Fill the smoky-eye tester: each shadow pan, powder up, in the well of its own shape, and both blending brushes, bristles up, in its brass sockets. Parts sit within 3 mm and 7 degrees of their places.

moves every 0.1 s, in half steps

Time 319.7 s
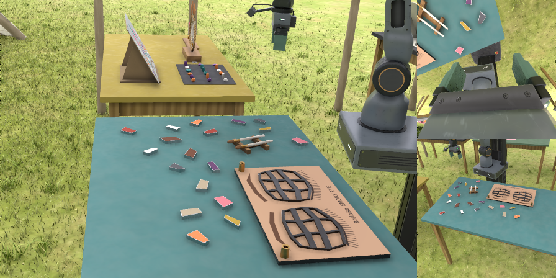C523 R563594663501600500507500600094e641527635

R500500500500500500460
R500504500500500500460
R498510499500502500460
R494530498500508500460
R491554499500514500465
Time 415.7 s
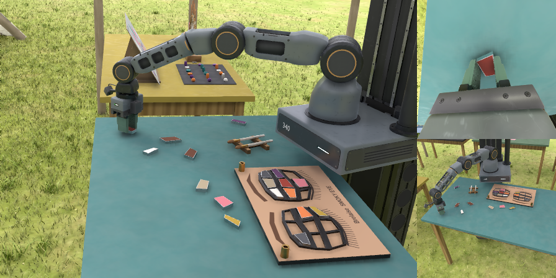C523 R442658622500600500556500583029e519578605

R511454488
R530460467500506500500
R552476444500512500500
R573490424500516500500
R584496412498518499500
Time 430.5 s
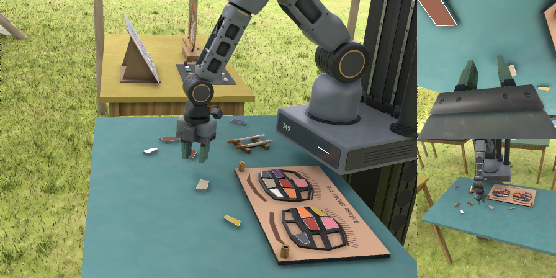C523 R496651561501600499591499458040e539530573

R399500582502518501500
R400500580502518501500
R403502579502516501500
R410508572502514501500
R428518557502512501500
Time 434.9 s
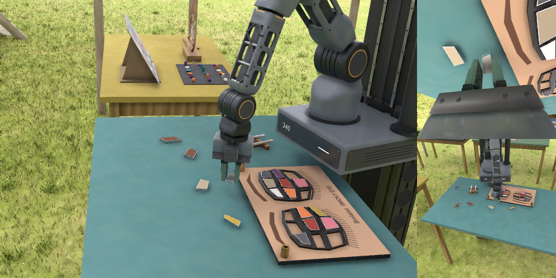C523 R524651530500600501599500485021e554525554

R595500409498480499500
R595500409498480499500
R594502411500480500500
R586504416500480500500
R567508432498484499500
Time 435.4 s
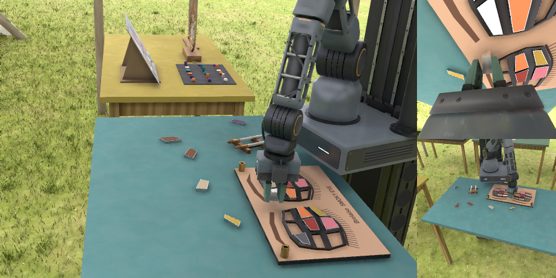C523 R548652508499600501600501503021e568526540

R548514453499488497500
R525512473
R509508490
R502504497
hold
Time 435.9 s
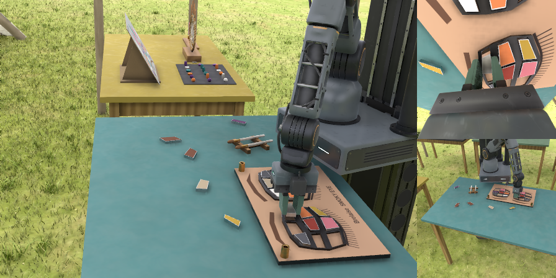C523 R555654501500600501600500509021e571528536

R498500499
hold
hold
hold
R500504500
R500510500
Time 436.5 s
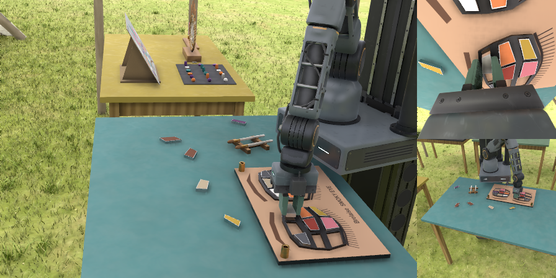C523 R555654501500600501600500509021e571529536

R500512500
R500510500
R500510500
R500508500
hold
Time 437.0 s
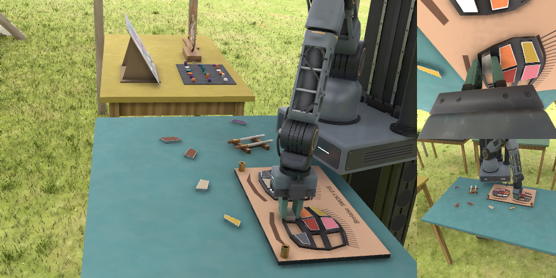C523 R555656501500600500600500509021e570530534

R500506500
hold
hold
R500500500499500502510
R500500500500500500504
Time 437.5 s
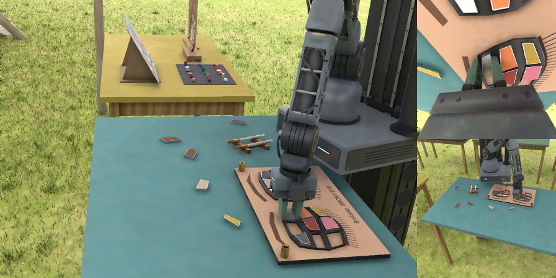C523 R555657501500600500600500509021e570531534

hold
R500500500500500500500
hold
hold
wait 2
R500494500
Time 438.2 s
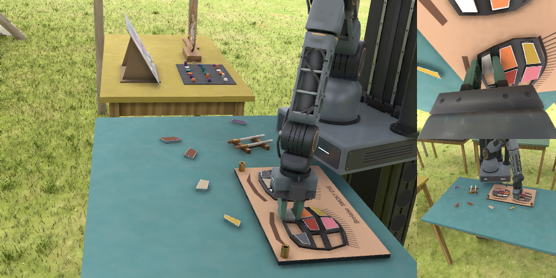C523 R555657501500600500600500509025e570531534

R499488502
R496478502
R490472508500500500520
R471476521500504500500
R451484537500506500500
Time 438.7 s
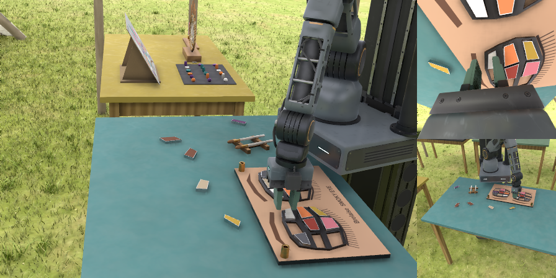C523 R551652504500600500600500507025e570527538

R428494553500508500500
R411498563500510500500
R401500571500512500500
R400500573500512500500
R400500573502510501500
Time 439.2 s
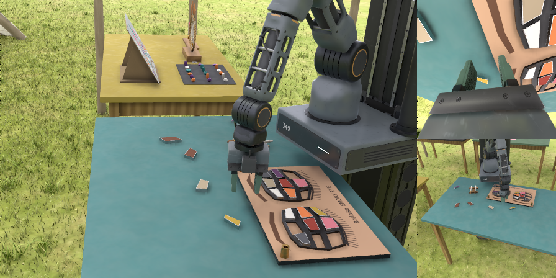C523 R528651521501600500600499498045e557526548

R401502571502510501500
R403504569502510501500
R412508566500510500500
R432518551500508500500
R453526534502506501500
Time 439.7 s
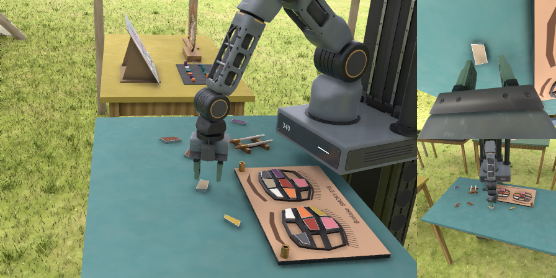C523 R506654537501600500599499489045e545530558

R476522518
R491514506
hold
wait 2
R500500500
R500502500
